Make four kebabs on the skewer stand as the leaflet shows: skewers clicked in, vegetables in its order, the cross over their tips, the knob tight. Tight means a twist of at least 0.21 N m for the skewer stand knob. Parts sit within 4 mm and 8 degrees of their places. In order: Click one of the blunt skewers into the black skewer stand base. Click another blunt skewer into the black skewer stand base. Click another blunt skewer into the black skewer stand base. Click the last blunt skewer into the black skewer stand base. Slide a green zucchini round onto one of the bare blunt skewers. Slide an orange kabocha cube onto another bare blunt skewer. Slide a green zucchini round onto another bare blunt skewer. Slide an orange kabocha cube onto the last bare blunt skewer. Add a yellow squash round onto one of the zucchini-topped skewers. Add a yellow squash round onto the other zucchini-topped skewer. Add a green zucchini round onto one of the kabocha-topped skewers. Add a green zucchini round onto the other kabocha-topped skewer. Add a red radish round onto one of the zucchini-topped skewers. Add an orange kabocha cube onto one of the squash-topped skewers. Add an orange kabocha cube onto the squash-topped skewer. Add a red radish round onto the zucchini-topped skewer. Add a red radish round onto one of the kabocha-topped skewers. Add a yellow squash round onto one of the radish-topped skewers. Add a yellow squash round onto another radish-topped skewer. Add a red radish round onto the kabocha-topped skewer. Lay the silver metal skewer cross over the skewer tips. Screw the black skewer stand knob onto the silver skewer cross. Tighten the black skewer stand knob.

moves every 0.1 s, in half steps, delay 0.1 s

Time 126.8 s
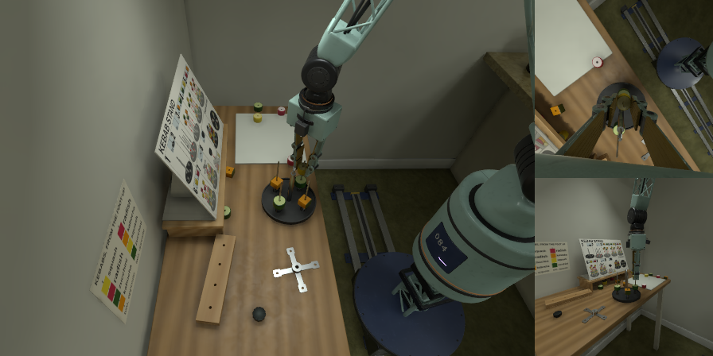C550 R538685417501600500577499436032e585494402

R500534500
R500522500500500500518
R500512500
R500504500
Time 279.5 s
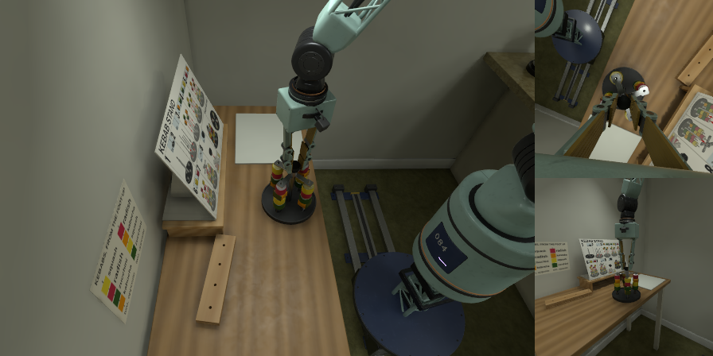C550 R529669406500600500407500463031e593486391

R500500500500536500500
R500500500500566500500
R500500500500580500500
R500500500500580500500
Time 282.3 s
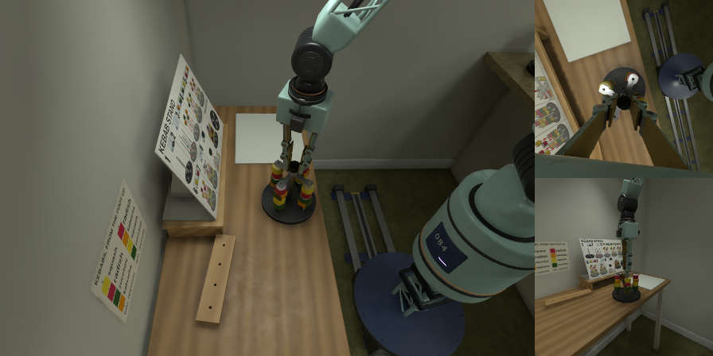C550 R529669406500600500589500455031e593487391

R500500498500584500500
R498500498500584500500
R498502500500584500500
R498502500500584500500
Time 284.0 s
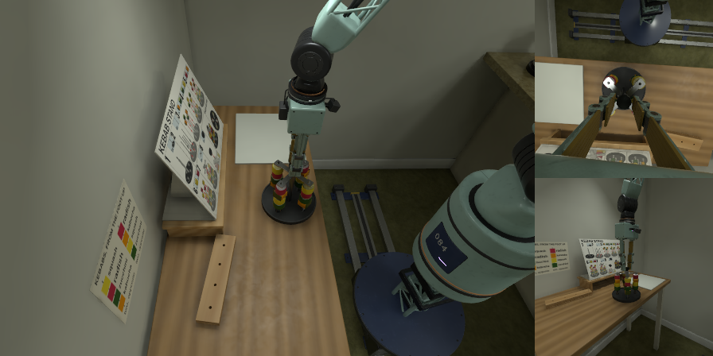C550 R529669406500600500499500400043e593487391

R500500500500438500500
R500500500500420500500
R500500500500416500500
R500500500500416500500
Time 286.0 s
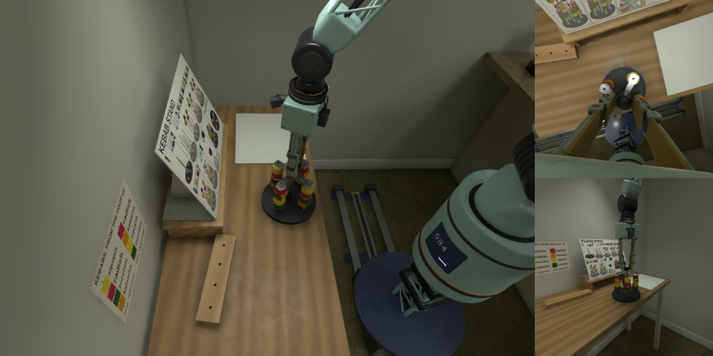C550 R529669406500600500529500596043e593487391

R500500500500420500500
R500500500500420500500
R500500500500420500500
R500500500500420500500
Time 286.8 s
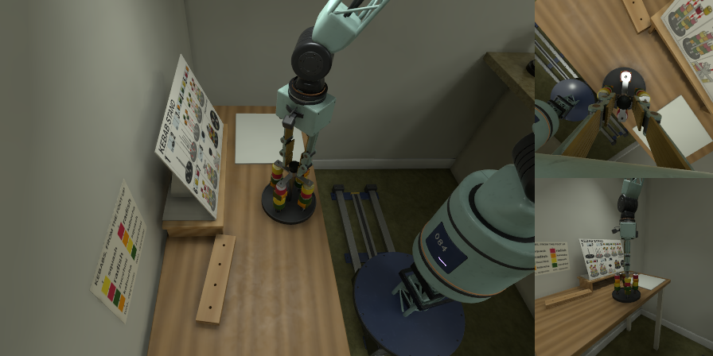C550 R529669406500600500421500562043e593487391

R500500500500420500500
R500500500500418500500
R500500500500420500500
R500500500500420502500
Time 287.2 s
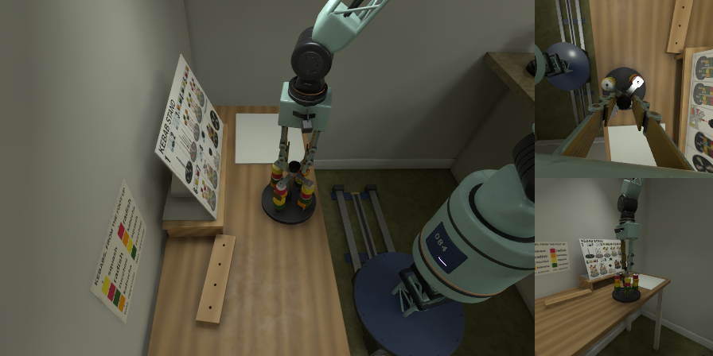C550 R529669406500600500400500506043e593487391

R500500500500438502500
R500500500500470500500
hold
R500500500500500500500
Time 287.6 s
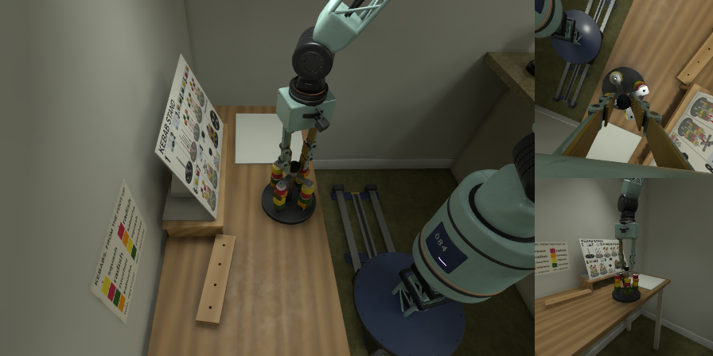C550 R529669406500600500407500463043e593487391

R500500500500500500460
R500500500500500500460
R500500500500500500460
R500500500500500500460
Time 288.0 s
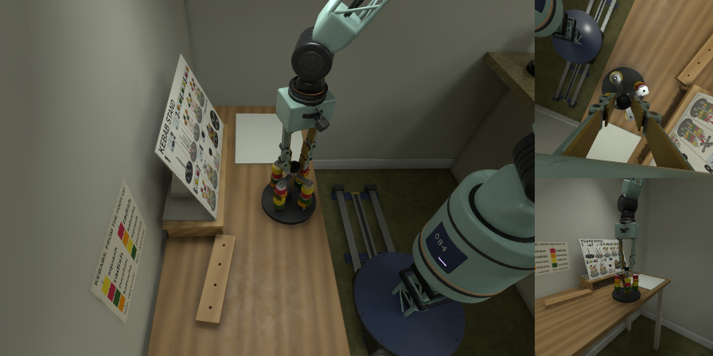C550 R529669406500600500407500463037e593487391

R500500500500500500468
hold
R500500500500518500500
R500500500500550500500
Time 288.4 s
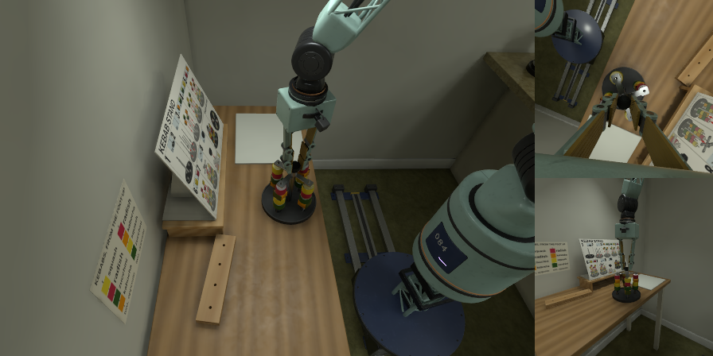C550 R529669406500600500407500464031e593487391

R500500500500574500500
R500500500500582500500
R500500500500582500500
R500500500500580500500
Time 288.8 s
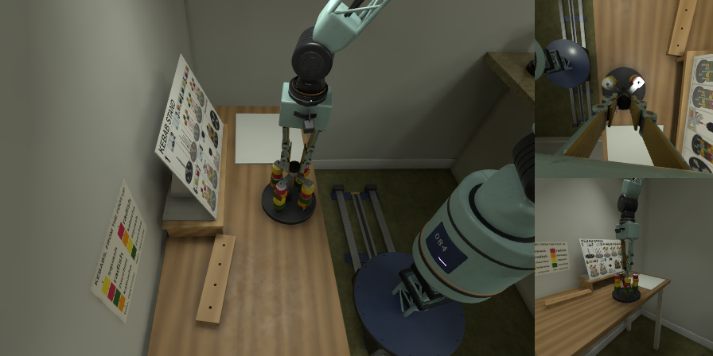C550 R529669406500600500401500517031e593487391

R500500500500580500500
R500500500500580500500
R500500500500580500500
R500500500500582500500
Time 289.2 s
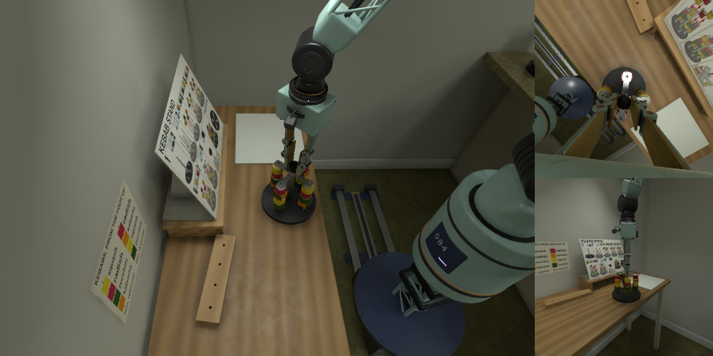C550 R529669406500600500428500570031e593487391

R500500500500582500500
R500500500500580500500
R500500500500580500500
R500500500500580500500
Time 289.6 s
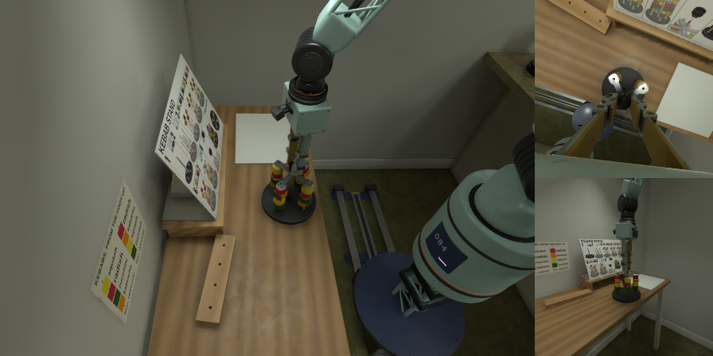C550 R529669406500600500481500598031e593487391

R500500500500580500500
R500500500500580500500
R500500500500582500500
R500500500500582500500
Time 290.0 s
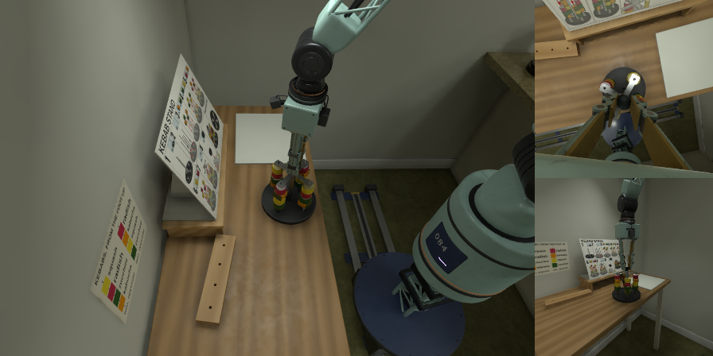C550 R529669406500600500533500595031e593487391

R500500500500580500500
R500500500500580500500
R500500500500580500500
R500500500500582500500
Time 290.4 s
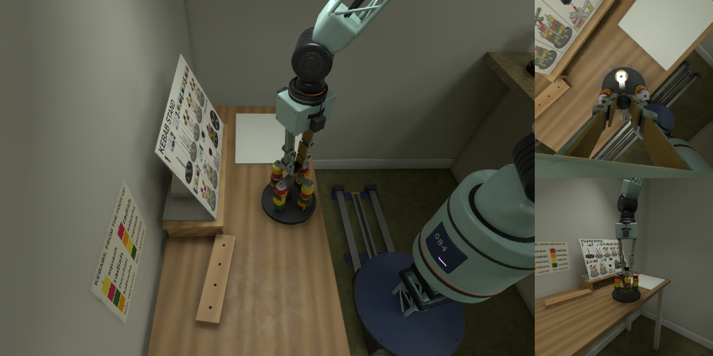C550 R529669406500600500585500553031e593487391

R500500500500584500500
R500500500500584500500
R500500500500584500500
R500502500500584500500
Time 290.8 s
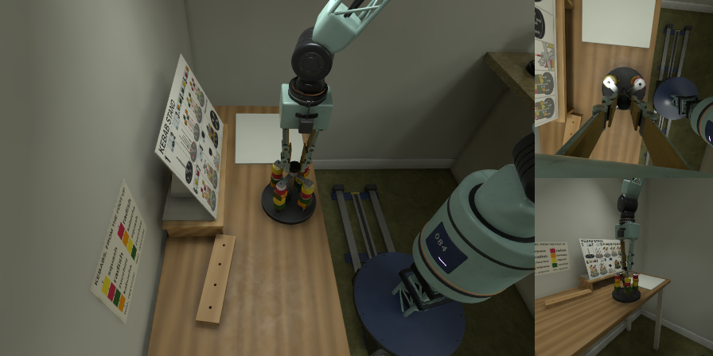C550 R529669406500600500600500501031e593487391

R500502500500584500500
R500502500500584500500
R500502500500584500500
R500502500500584500500
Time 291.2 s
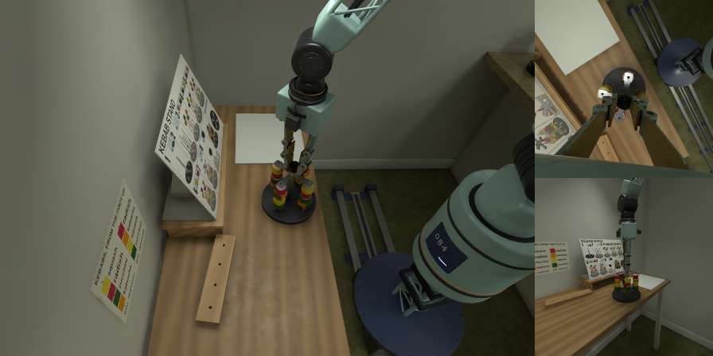C550 R529669406500600500577500436031e593487391

R500502500500584500500
R500502500500584500500
R500502500500584500500
R500502500500572500500
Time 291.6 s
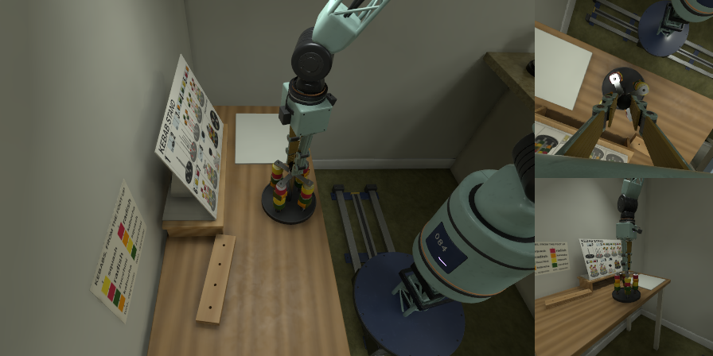C550 R529669406500600500525500403031e593487391

R500502500500542500500
R500502500500514500500
hold
hold
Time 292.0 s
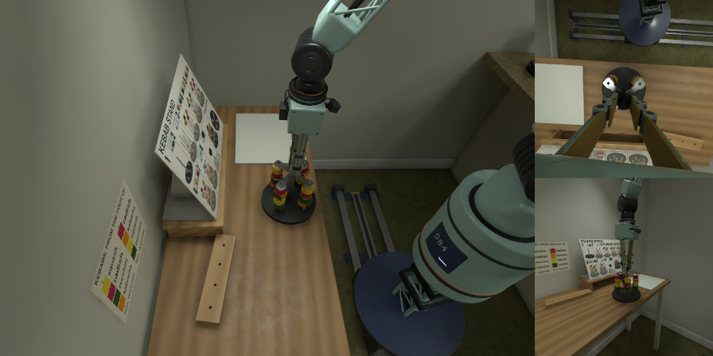C550 R529669406500600500498500400031e593487391

R500502500500498500512
hold
hold
hold
R500498500500490500500
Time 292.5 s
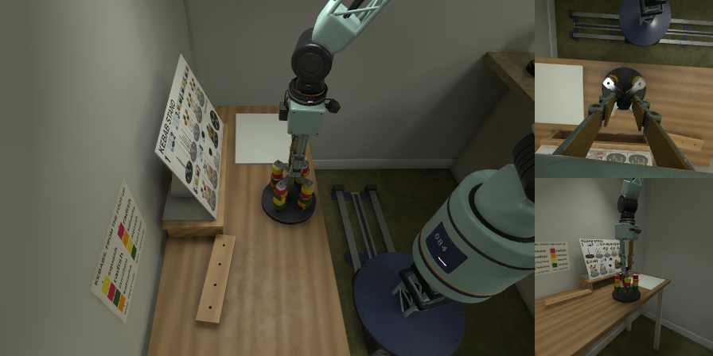C550 R529670406500600500498500400043e593487391

R498500500500458500500
R500500500500428500500
R500500500500416500500
R500498500500416500500
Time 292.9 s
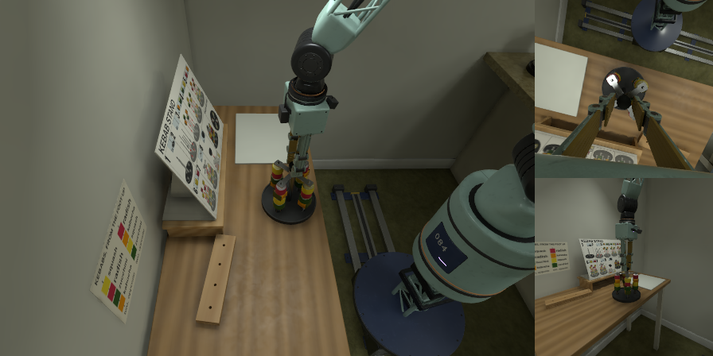C550 R529670406500600500527500404043e593487391

R500500500500416500500
R500500500500416500500
R500500500500416500500
R500500500500418500500
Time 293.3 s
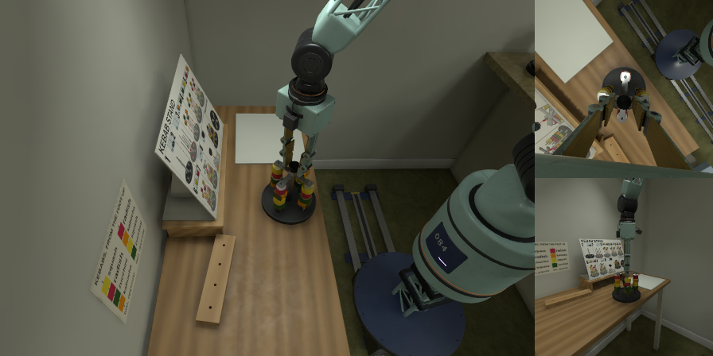C550 R529669406500600500578500438043e593487391

R500500500500418500500
R500500500500418500500
R500500500500420500500
R500500500500420500500
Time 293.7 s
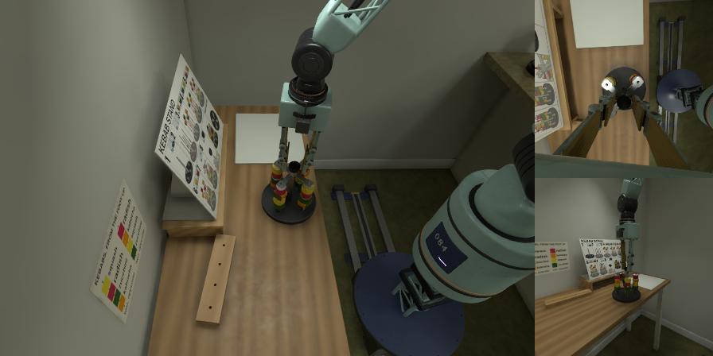C550 R529669406500600500600500495043e593487391

R500500500500420500500
R500500500500420500500
R500500500500420500500
R500500500500420500500
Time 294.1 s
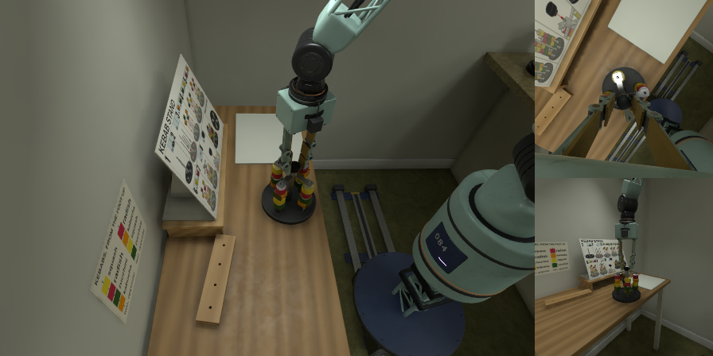C550 R529669406500600500585500552043e593487391

R500500500500418500500
R500500500500418500500
R500500500500420500500
R500500500502420500500
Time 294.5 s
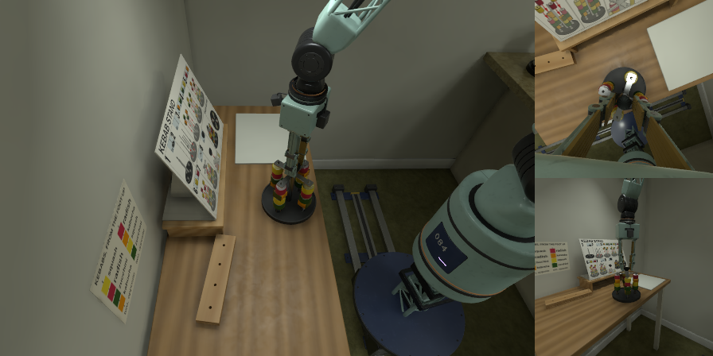C550 R529669406500600500547500588043e593487391

R500500500502420500500
R500500500500420500500
R500500500500420500500
R500500500500418500500
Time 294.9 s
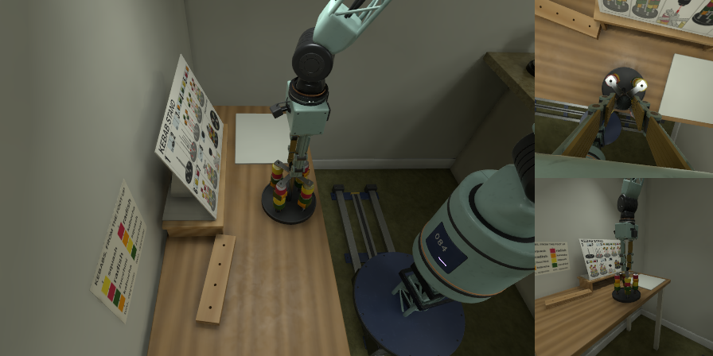C550 R529669406500600500482500598043e593487391

R500500500500418500500
R500500500500420500500
R500500500500420500500
R500500500500420500500
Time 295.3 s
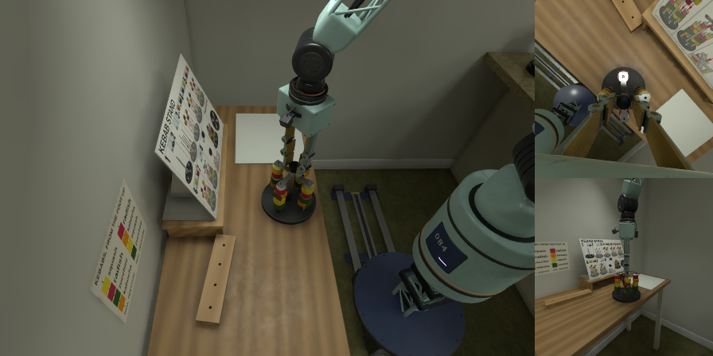C550 R529669406500600500429500570043e593487391

R500500500500420500500
R500500500500420500500
R500498500500418500500
R500500500500418500500
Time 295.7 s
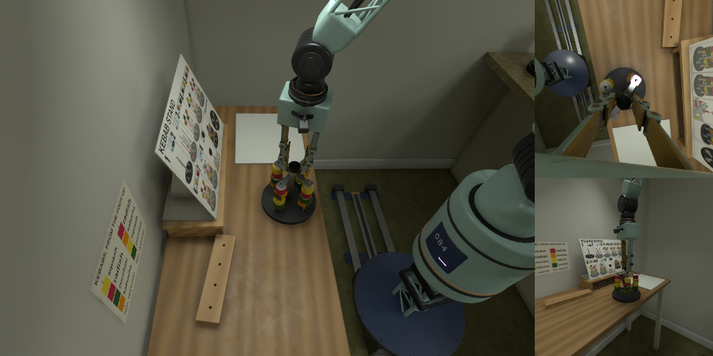C550 R529669406500600500402500518043e593487391

R500500500500420500500
R500500500500444500500
R500500500500476500500
hold
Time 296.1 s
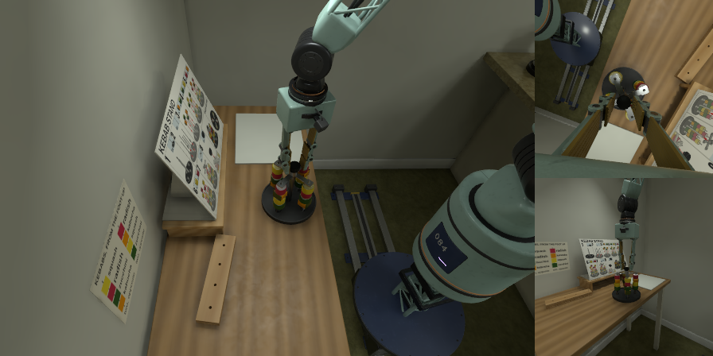C550 R529669406500600500407500464043e593487391

R500500500500502500460
R500500500500502500460
R500500500500500500460
R500500500500500500460
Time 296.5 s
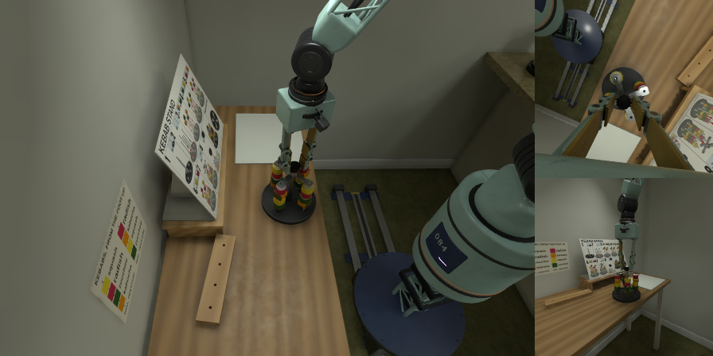C550 R529669406500600500407500463042e593487391

R500500500500500500490
R500500500500500500490
R500500500500502500490
R500500500500524500500
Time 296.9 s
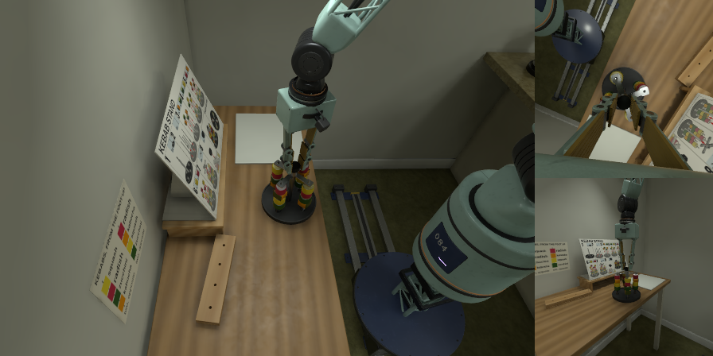C550 R529669406500600500407500462032e593487391

R500500500500558500500
R500500500500578500500
R500500500500582500500
R500500500500582500500
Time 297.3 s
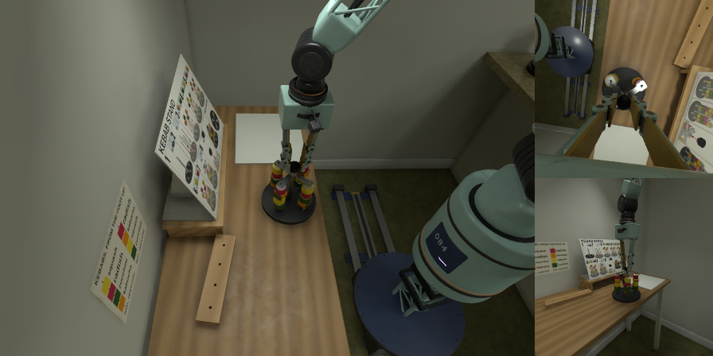C550 R529669406500600500400500497032e593487391

R500500500500582500500
R500500500500582500500
R500500500500584500500
R500500500500584500500
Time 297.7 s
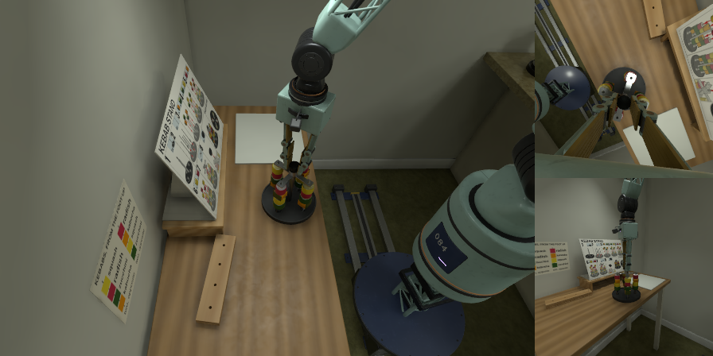C550 R529669406500600500413500549032e593487391

R500500500500582500500
R500500500500582500500
R500500500500582500500
R500500500500582500500
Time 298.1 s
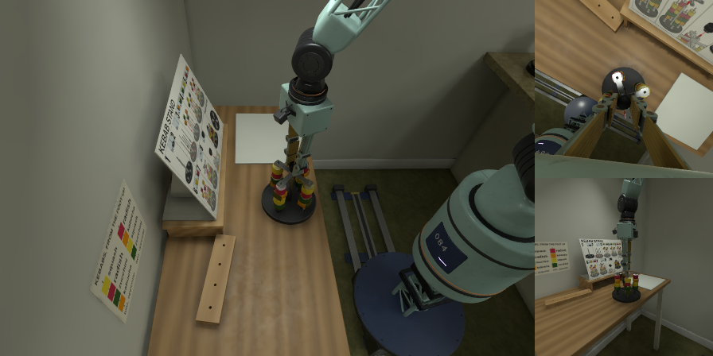C550 R529669406500600500464500593032e593487391

R500500500500584500500
R500500500500584500500
R500500500500582500500
R500500500500582500500
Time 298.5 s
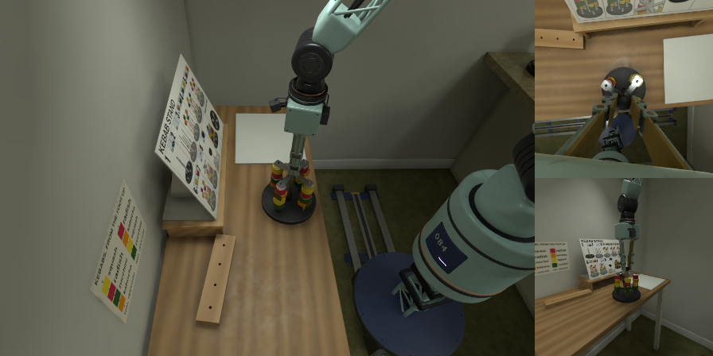C550 R529669406500600500518500598032e593487391

R500500500500582500500
R500500500500584500500
R500500500500584500500
R500500500500582500500
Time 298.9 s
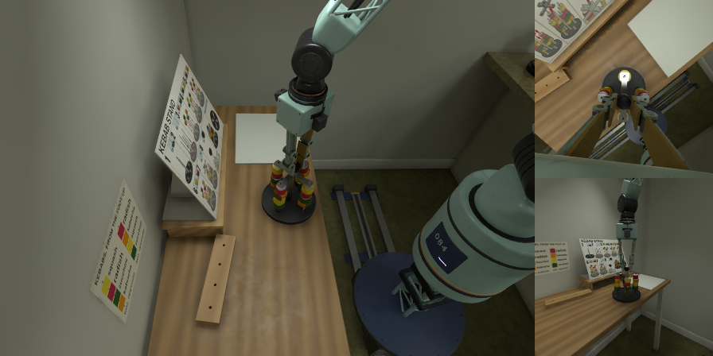C550 R529669406500600500577500564032e593487391

R500500500500582500500
R500500500500582500500
R500500498500582500500
R500500498500582500500
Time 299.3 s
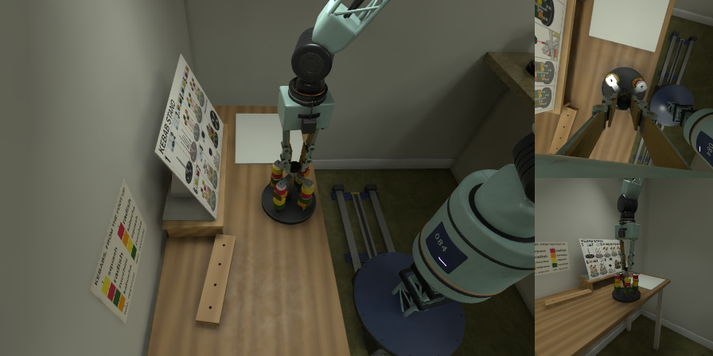C550 R529670406500600500600500508032e593487391

R500500500500584500500
R500500500500582500500
R500500500500582500500
R500500498500584500500
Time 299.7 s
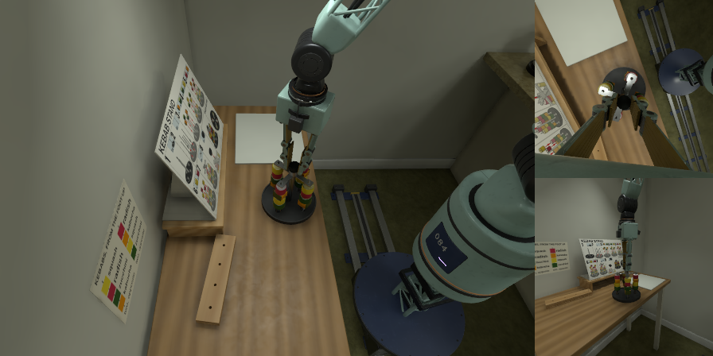C550 R529670406500600500586500449032e593487391

R500502498500586500500
R500500500500584500500
R500500500500566500500
R500500500500536500500
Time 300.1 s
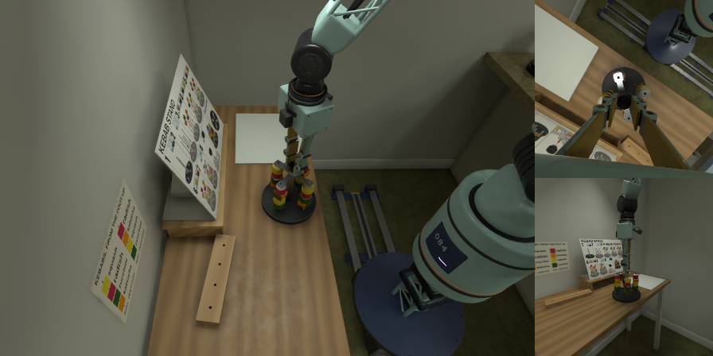C550 R529670406500600500542500409031e593487391

hold
hold
R500500500498504500519
hold
hold
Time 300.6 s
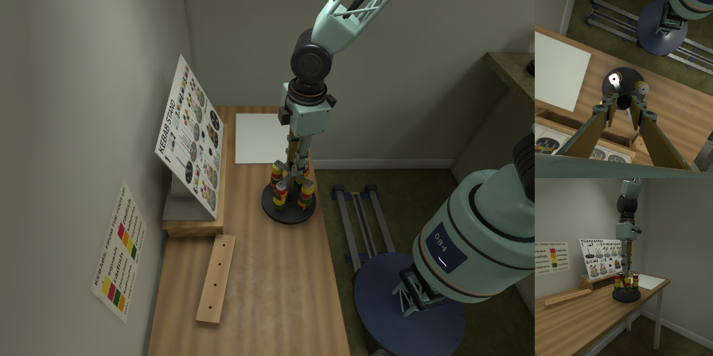C550 R529670406500600500529500404031e592487391

hold
hold
hold
R500498500
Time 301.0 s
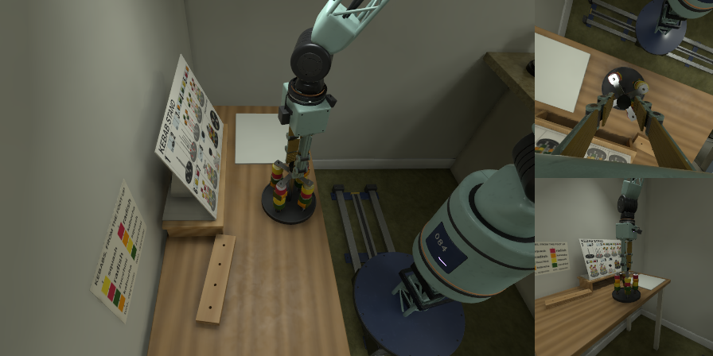C550 R529670406500600500528500404050e592487391

R500488500
R500474500
R500456500
R502440500500500500530
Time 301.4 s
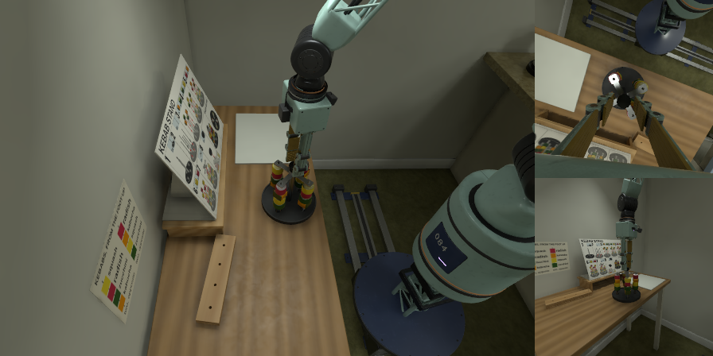C550 R529668406500600500527499404050e595486391

R514424498
R528418493
R542420491
R550424489
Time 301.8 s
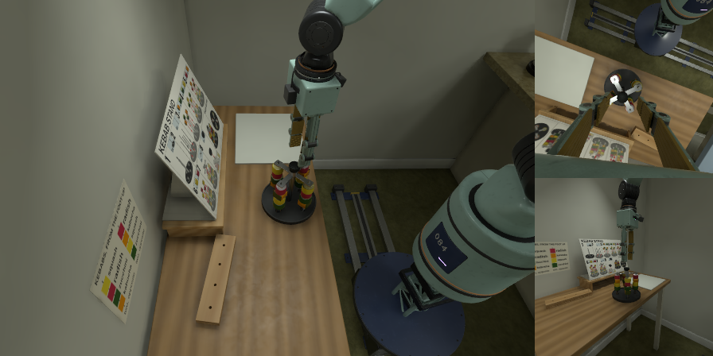C550 R531654406500600500527500404067e608479388

R548434489500500498500
R542446491
R528464493
R518478496
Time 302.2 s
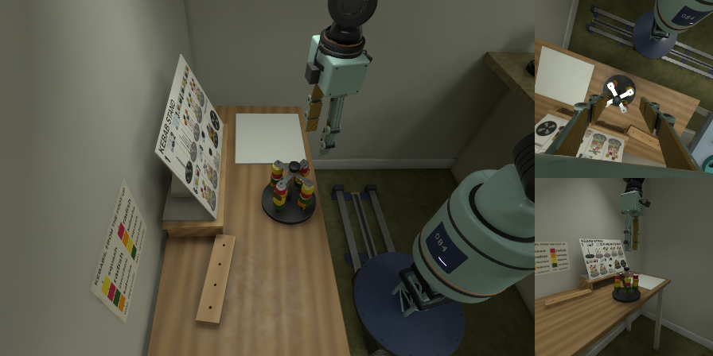C550 R541638403498600500527501404080e626472383

R508490498
hold
hold
hold
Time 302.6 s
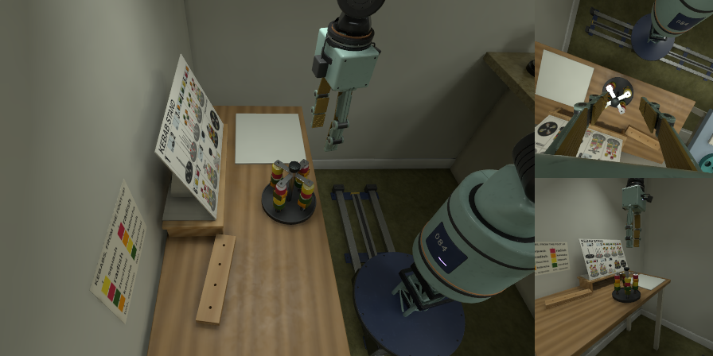C550 R544635403499600500527500404080e629471383

hold
hold
hold
hold
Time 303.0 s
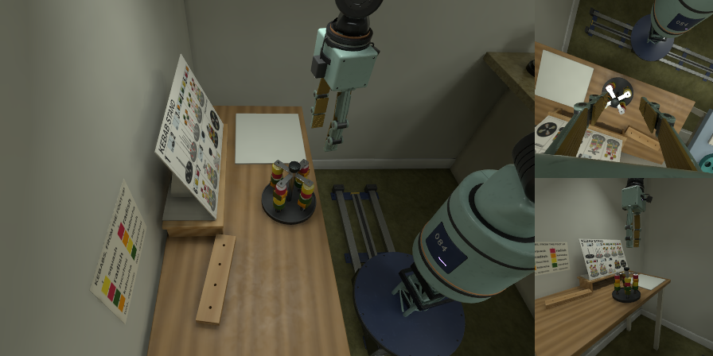C550 R544635403500600500527500404080e629471383

hold
hold
hold
hold
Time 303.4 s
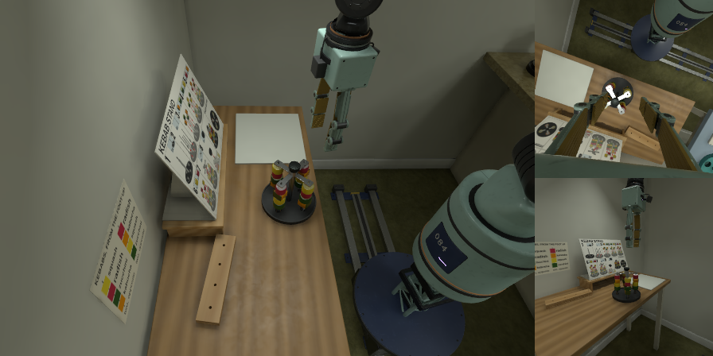C550 R544635403500600500527500404080e629471383

done
